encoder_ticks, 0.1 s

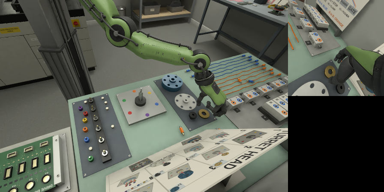R joints 39 21 44 -52 27, 655 -423 902, 0 0 -100, 81 -59 0, 60, tips 15 10 125, 24 84 125, 6 84 125, -10 40 67. Torso joints 830. Base. Camera 364 -789 1365, 3 67 -74, 100 1 5
2496,2289,2551,1458,2360,60,15,10,125,24,84,125,6,84,125,-10,40,67,830,0,0,2048

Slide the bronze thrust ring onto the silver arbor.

2515,2283,2470,1525,2345,60,15,10,125,24,84,125,6,84,125,-10,40,66,830,0,0,2048
